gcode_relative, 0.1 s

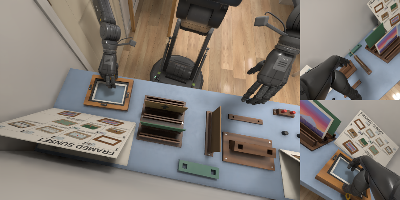R 479 -287 807, 24 6 -97, 95 21 24, 49, tips 15 15 124, 23 79 125, 6 79 125, -10 40 66, -22 39 60. L 398 246 993, 0 0 -100, -100 0 0, 96, tips 15 12 123, 21 -106 124, 4 -106 125, -13 -107 122, -28 -104 102. Base. Camera 735 -5 1446, -33 -12 -94, -35 94 1

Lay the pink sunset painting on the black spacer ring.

T1 G91 G1 X-0.5 Y0.3 Z11.2 A-0.4 B0.3 C0.0 S48.8
